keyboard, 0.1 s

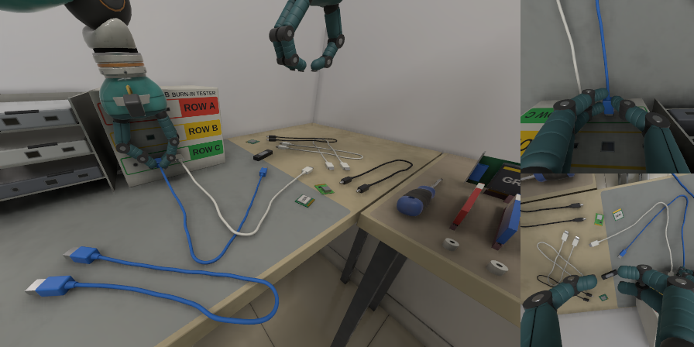R 79 -13 350, -4 100 9, -88 0 -48, 25, tips 0 -21 130, 12 21 131, -12 21 130. L -204 141 320, 2 100 9, -88 6 -47, 5, tips 0 13 145, 12 -7 146, -12 -10 147. Base. Head -34 29. Camera 200, 0 48 88, 100 0 0

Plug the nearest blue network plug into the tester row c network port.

L> x5
